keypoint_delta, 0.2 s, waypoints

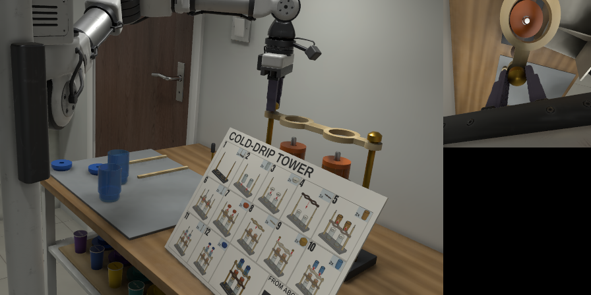R 142 242 1133, 0 100 0, -37 0 -93, 27. Base. Camera 548, 2 30 95, 100 -8 0

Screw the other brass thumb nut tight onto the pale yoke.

R499500499499500492502500508 B500500500
